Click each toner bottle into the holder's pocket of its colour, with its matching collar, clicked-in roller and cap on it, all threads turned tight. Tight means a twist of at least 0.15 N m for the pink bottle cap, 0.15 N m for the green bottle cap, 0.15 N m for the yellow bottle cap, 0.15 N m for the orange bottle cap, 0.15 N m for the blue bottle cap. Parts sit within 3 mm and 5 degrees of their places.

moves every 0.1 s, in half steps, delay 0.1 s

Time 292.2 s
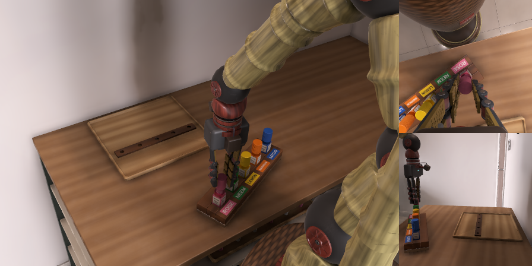C540 R521685426501600500407500463025e560538369

R503510500
R503508500
R503508500
R501506498
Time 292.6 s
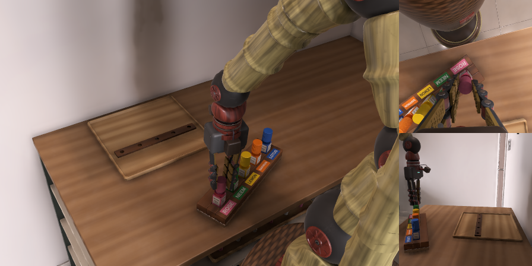C540 R521688426500600500407500463025e558539371

hold
hold
R503502500500546500500
R503502500500592500500
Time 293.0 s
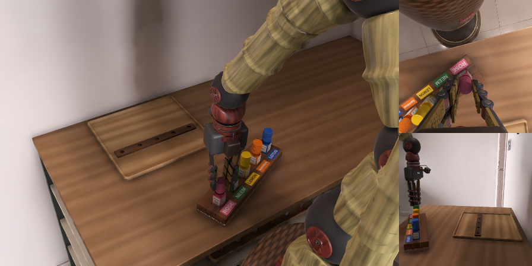C540 R521688426500600500406500467025e558539371

R503502500500612500500
R503502500500614500500
R503502500500612500500
R503502500500612500500
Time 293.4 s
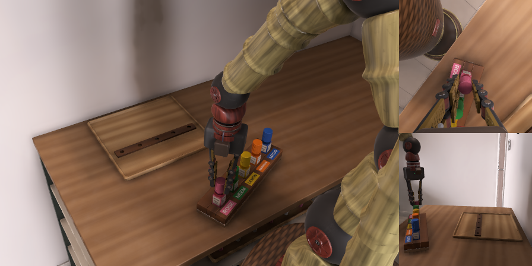C540 R521689426500600500411501546025e558539371

R501502498500614500500
R501502498500614500500
R501500498500612500500
R500500500500612500500
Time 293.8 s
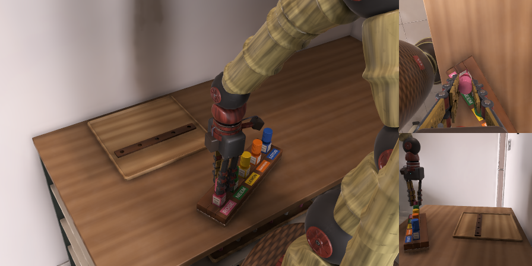C540 R521689426501600500464500593025e558539371

R500500500500614500500
R502500501502614501500
R502500501502614501500
R502500501500612500500
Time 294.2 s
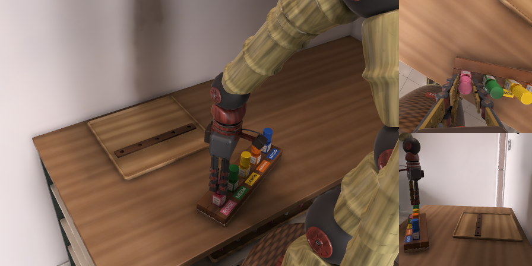C540 R521689426501600500545500589025e558539371

R502500501500612500500
R502500501502614501500
R502500501502614501500
R502500501500612500500
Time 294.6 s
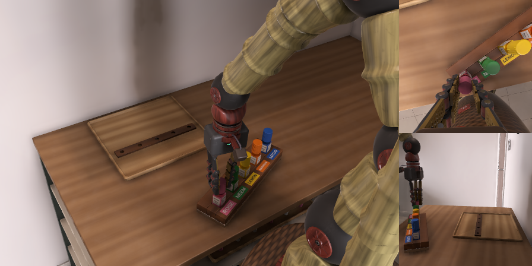C540 R521689426500600500596500527025e558539371

R503500503500612500500
R503500503502614501500
R503500503500614500500
R503500503500612500500
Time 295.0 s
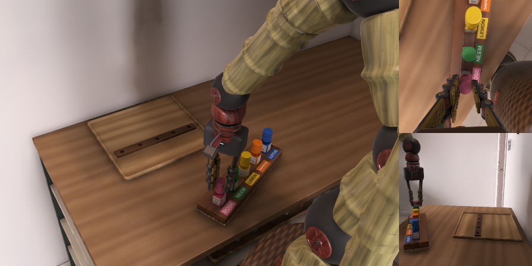C540 R521689426500600499579500438025e558539372

R503500503500612500500
R503500503500614500500
R504500501500614500500
R504500501500612500500
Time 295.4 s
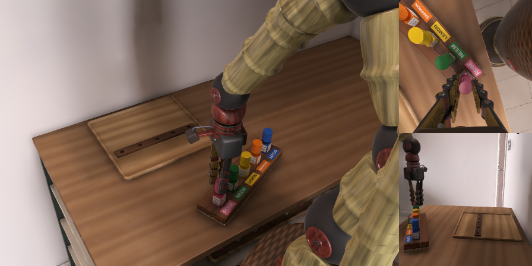C540 R521689426500600499507499400025e558539372

R504500501500612500500
R504500501500606500510
R504498501500568500509
hold
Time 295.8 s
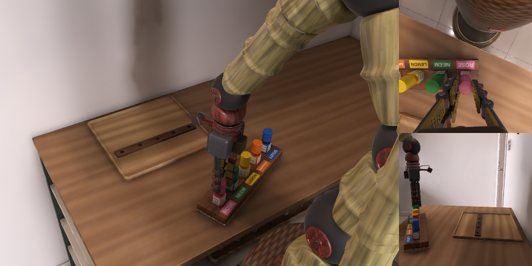C540 R521689426500600500441500419025e558539371

hold
R503498500
R501498498
R501498498500492500500
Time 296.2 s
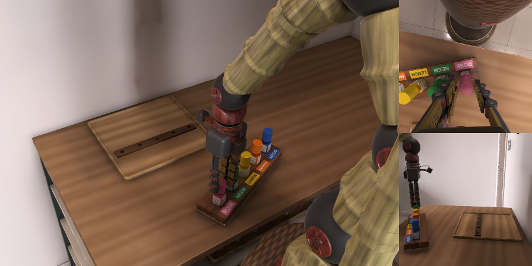C540 R521689426500600500433500426034e558539372

R501498498500454500500
R501498498500412500500
R501498498500392500500
R503496500500388500500
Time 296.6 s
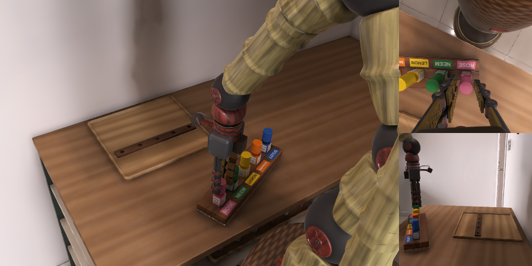C540 R521689426500600500461500408034e558539372

R503496500500388500500
R503498500500388500500
R501498498502388501500
R501498498502388501500
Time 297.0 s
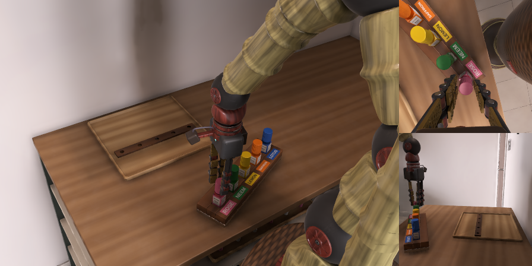C540 R521689426500600500542499409034e558539372

R503498500500388500500
R503498500500388500500
R502496501500388500500
R501496498500388500500
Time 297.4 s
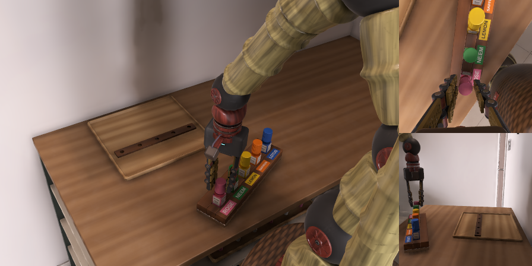C540 R521689426500600500598500480034e558539372

R501498498500388500500
R503498500500388500500
R503498500500388500500
R503498500500388500500
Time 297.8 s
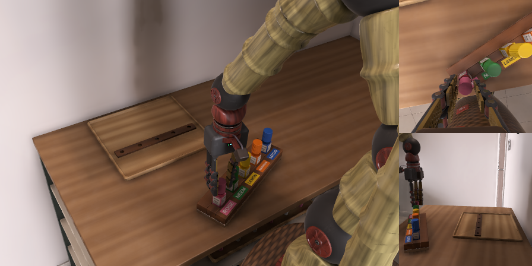C540 R521689426500600499586500551034e558539372

R501498498502388501500
R501496498502388501500
R503496500500388500500
R502498501500388500500
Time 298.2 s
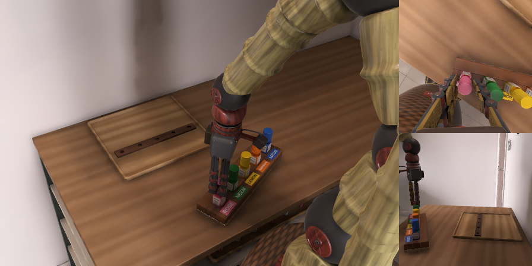C540 R521689426500600500521500598034e558539372

R500498500500388500500
R501498498502388501500
R503498500502388501500
R504498498500388500500
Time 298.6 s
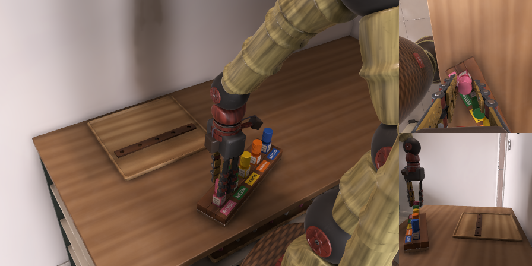C540 R521689426500600500433500574034e558539372

R501496498500388500500
R500496500502388501500
R503498500502388501500
R504498498500396500500
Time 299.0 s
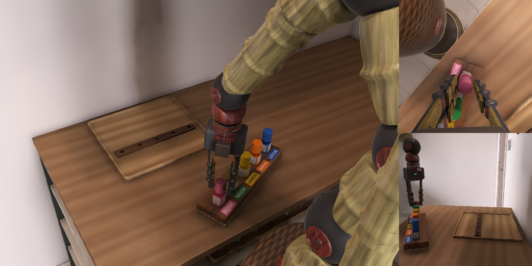C540 R521689426500600500400500500034e558539372

R501498498500434500500
hold
hold
R503496500500500500486
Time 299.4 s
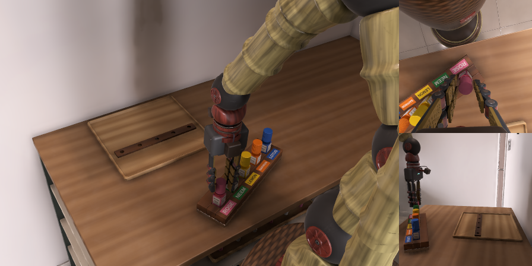C540 R521689426500600499408500461034e558539372

hold
hold
hold
hold
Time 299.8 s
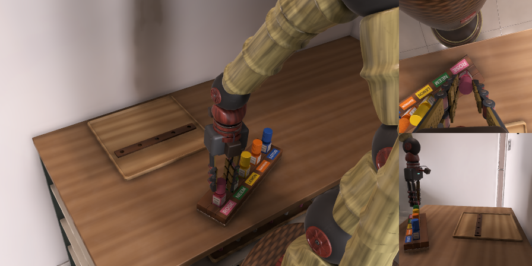C540 R521689426500600499408500461026e558539372

hold
hold
R503498500500502500493
hold
R503498500500500500504
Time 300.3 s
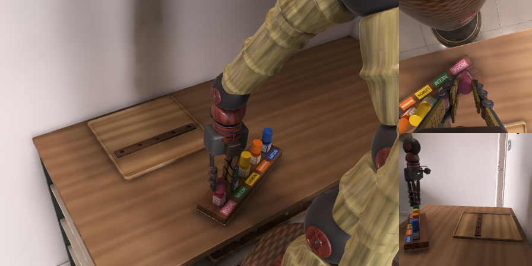C540 R521689426500600499408500462025e558539372

hold
hold
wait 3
R503498500500546500500
R503498500500592500500
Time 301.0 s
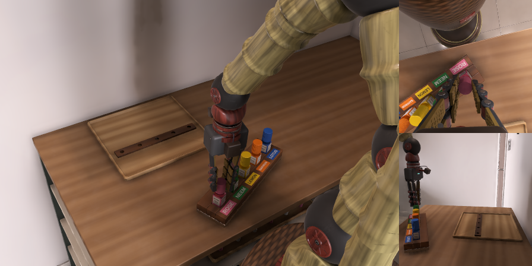C540 R521689426500600499408500462025e558539372

R503498500500610500500
R503498500500612500500
R503498500500612500500
R503498500500612500500
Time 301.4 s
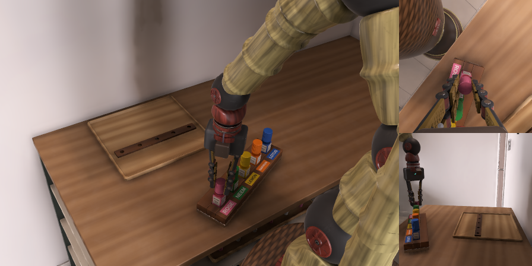C540 R521689426500600500406500535025e558539372

R503498500500612500500
R503498500500612500500
R503498500500612500500
R503498500500612500500
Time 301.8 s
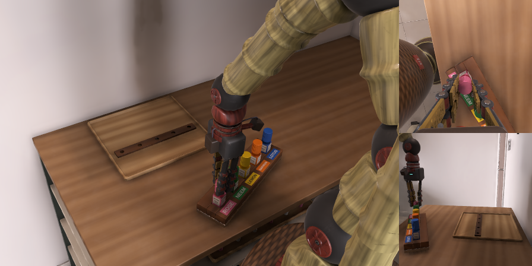C540 R521689426500600500463500593025e558539372

R502498501500612500500
R502498501500614500500
R502498501500614500500
R502498501500612500500
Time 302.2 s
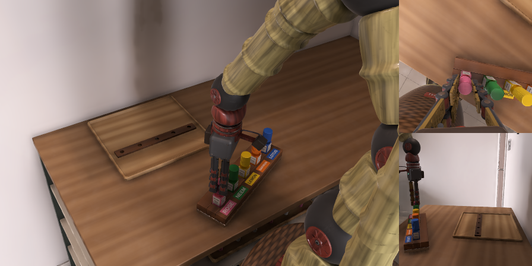C540 R521690426501600500553500585025e557539372

R502498501500612500500
R502498501500612500500
R502498501502612501500
R502498501502612501500
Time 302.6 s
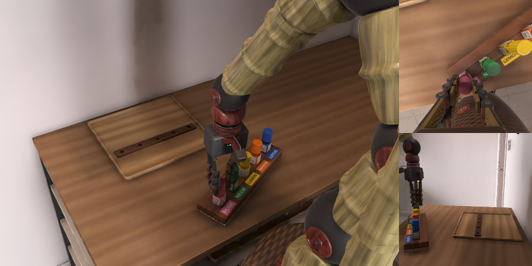C540 R521690426501600499596500528025e557539372

R502498501500612500500
R502498501500612500500
R502498501500612500500
R503498503500612500500
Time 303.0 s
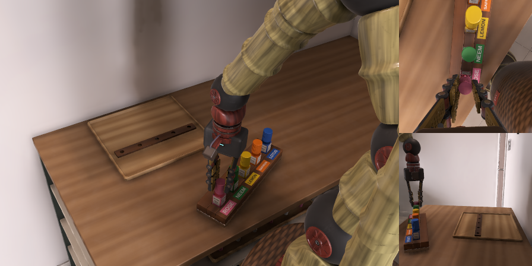C540 R521690426500600499585499447025e557539372

R503498503500612500500
R503498503500612500500
R503498503500612500500
R503498503500612500500
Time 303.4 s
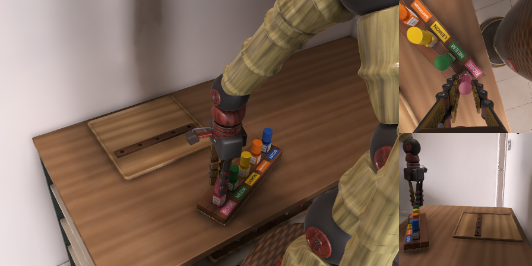C540 R521690426500600499518499402025e557539372

R504498501500612500500
R504498501500606500510
R504498501500566500509
R504498501500524500500
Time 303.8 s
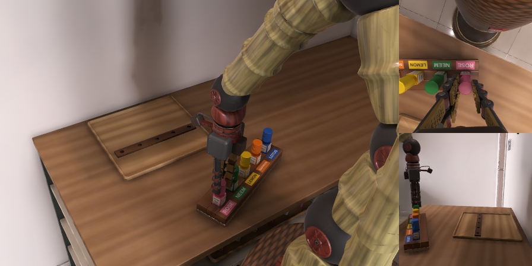C540 R521690426500600500436500424025e557539372

hold
hold
hold
hold
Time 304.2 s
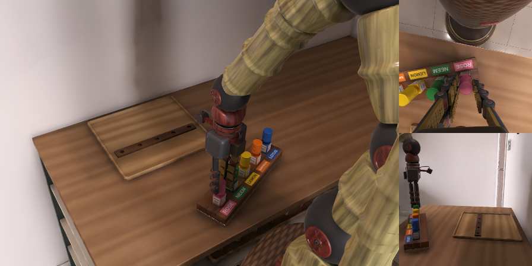C540 R521690426500600500432500427034e557539372

hold
R501496498500494500500
R501496498500462500500
R501498498500428500500
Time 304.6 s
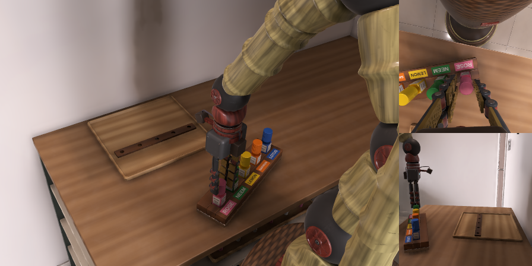C540 R521690426500600500434500425034e557539372

R500498500500412500500
R500498500500410500500
R503496500500410500500
R504498498502410501500e503504497
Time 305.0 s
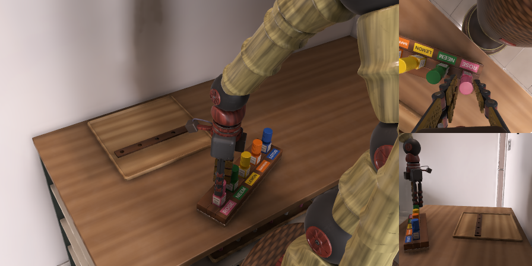C540 R521690426501600500495500400034e557539373

R503498500502412501500
R501498498500412500500
R500496500500410500500
R503498500500416500500
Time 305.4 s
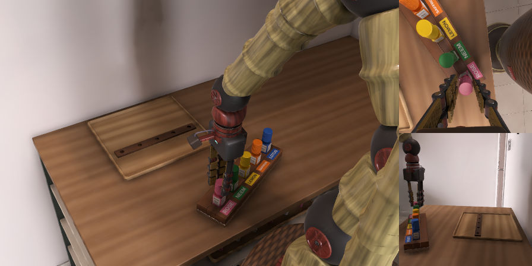C540 R521690426500600500551500414034e558539372

R503498500500448500500
R503496500500480500500
hold
R501498498500500500486
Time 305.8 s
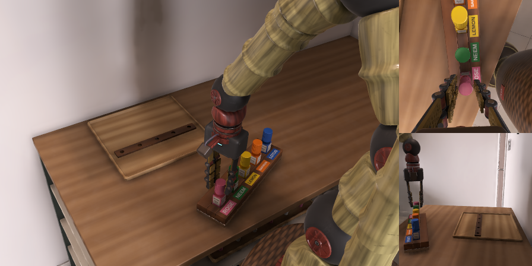C540 R521690426500600500581500441034e558539372

R501498498
hold
hold
hold
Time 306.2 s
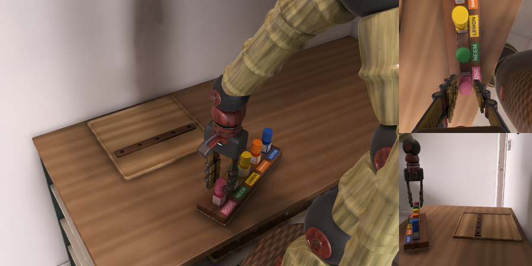C540 R521690426500600500581500441034e558539372

hold
hold
hold
hold
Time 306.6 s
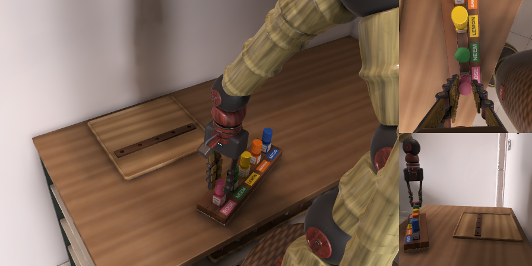C540 R521690426500600500581500441025e558539372

R500498500500500500493
R500498500500508500500
R500498500500542500504
R500498500500578500500
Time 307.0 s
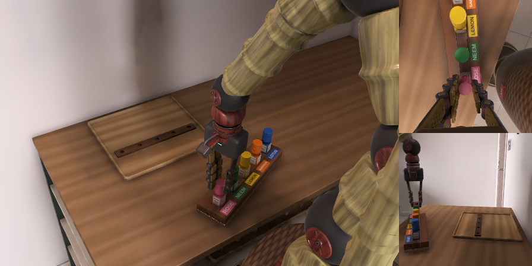C540 R521690426501600500577499437025e557539372

R502498501500596500500
R502498501500600500500
R502498501500600500500
R502498501500592500500
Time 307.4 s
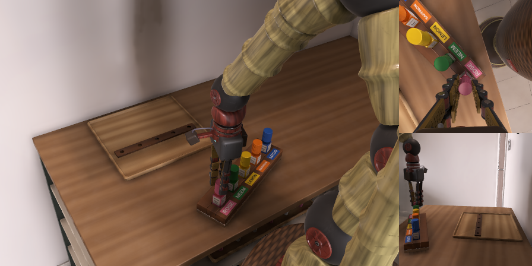C540 R521690426501600500510500400025e557539372

R502498501500558500500
R502498501500524500500
hold
R502498501502502501500
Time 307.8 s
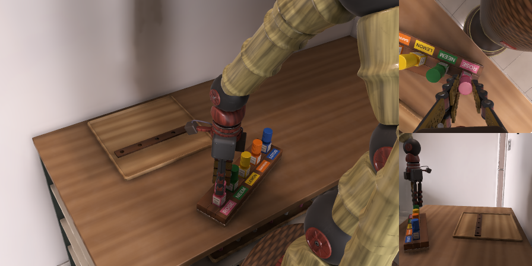C540 R521690426501600499484499401025e557539372

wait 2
R502498501502506501500
R502498501502508501500
hold
R503498503500504500500
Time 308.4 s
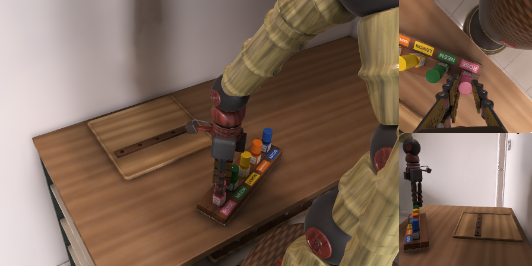C540 R521690426500600500482500402025e557539372

hold
hold
R503498500500500500500
hold
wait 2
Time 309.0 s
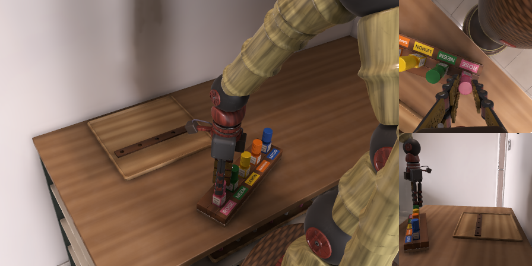C540 R521690426500600500481500402025e557539372

hold
hold
hold
hold
R503498500500500500511
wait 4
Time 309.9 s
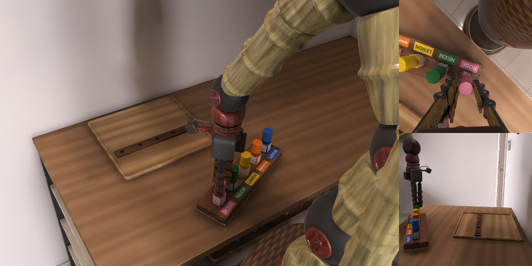C540 R521690426501600500481500402034e557539372

hold
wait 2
R502458501500502500500
R500422503500502500524
R493416505
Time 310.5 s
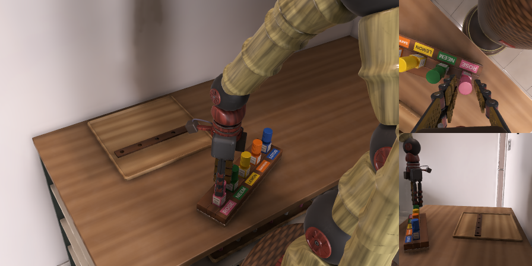C540 R521685427501600500480500402036e561537367

R488430508
R480436514
R483444514
R491464508
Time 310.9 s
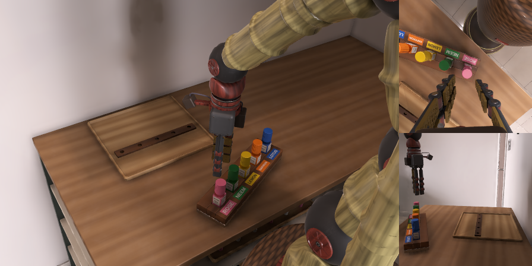C540 R518671428501600500480500402046e564535362

hold
hold
hold
hold
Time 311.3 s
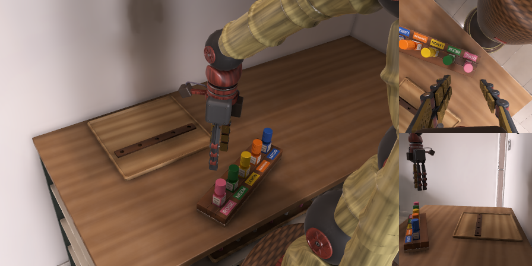C540 R517667429501600500480500402060e564535361

hold
hold
hold
hold
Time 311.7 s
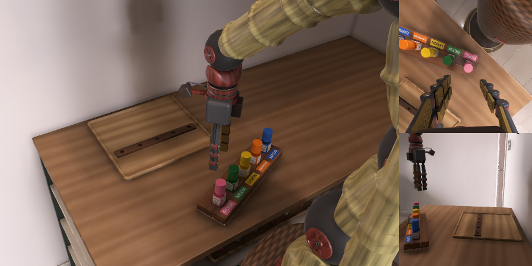C540 R517667429501600500480500402060e564535361

hold
hold
hold
hold
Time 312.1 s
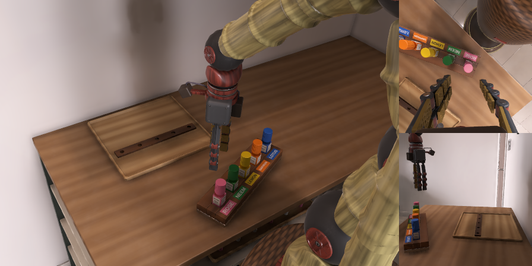C540 R517667429501600500480500402060e564535361

done
